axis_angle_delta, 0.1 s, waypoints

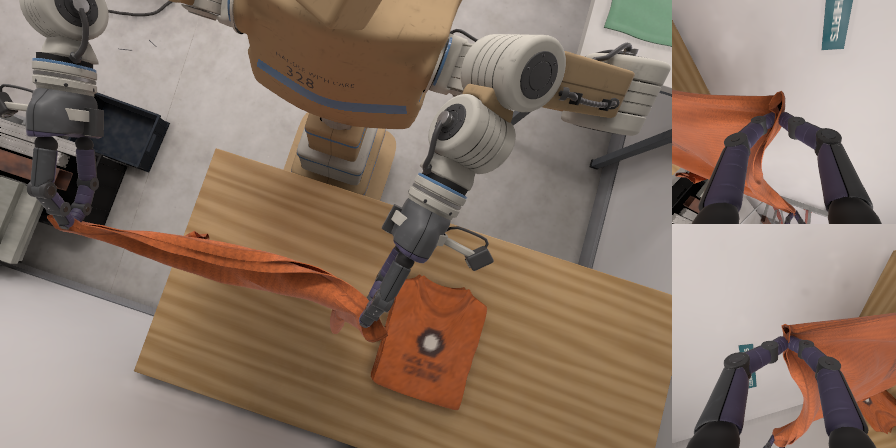R 508 -194 760, 94 17 -30, -30 -5 -95, 0, tips 0 -2 144, 0 8 149. L 504 193 759, 94 -15 -31, 30 -5 95, 0, tips 0 1 145, 0 -11 149. Base. Camera 456 134 1216, -10 -3 -99, -32 95 0

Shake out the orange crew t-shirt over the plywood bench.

right position: -0.1 -0.1 0.1; rotation: -0.31 0.90 0.30 0.2; thumb: 0.0 2.7 -1.9; index: 0.0 -4.7 -3.6
left position: 0.0 0.0 0.0; rotation: -0.90 -0.43 0.07 0.2; thumb: 0.0 -2.7 -1.9; index: 0.0 4.7 -3.6
base: 0.1 0.0 -0.1
